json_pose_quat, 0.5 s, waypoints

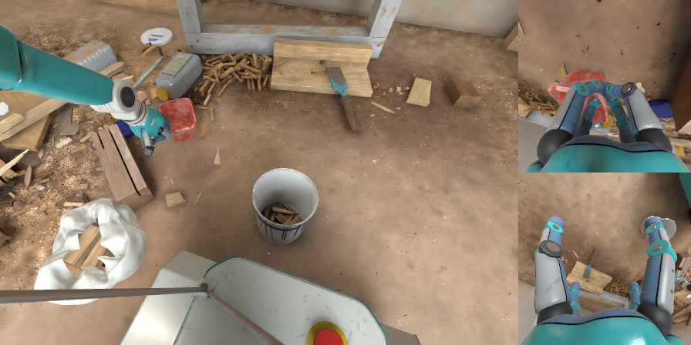R 559 -194 477, 1 0 -100, 0 100 0, 126, tips 0 -73 123, 72 0 123, 0 72 123, -72 0 123. L 530 441 53, 38 -1 -92, -91 18 -38, 1, tips 0 5 121, 7 0 123, 0 -10 124, -6 0 122. Camera 151 23 588, 53 18 -83, 33 -95 0
{"right": {"position": [0.559, -0.194, 0.477], "rotation": [0.003, 0.000, 1.000, -0.002], "gripper": 0.126, "thumb": [0.000, -0.073, 0.123], "index": [0.072, 0.000, 0.123], "middle": [0.000, 0.072, 0.123], "ring": [-0.072, 0.000, 0.123]}, "left": {"position": [0.530, 0.441, 0.053], "rotation": [0.146, -0.629, 0.753, -0.128], "gripper": 0.001, "thumb": [0.000, 0.005, 0.121], "index": [0.007, 0.000, 0.123], "middle": [0.000, -0.010, 0.124], "ring": [-0.006, 0.000, 0.122]}}

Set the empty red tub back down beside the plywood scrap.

{"left": {"gripper": 0.007, "thumb": [0.000, 0.008, 0.122], "index": [0.011, 0.000, 0.123], "middle": [0.000, -0.013, 0.124], "ring": [-0.010, 0.000, 0.123]}}
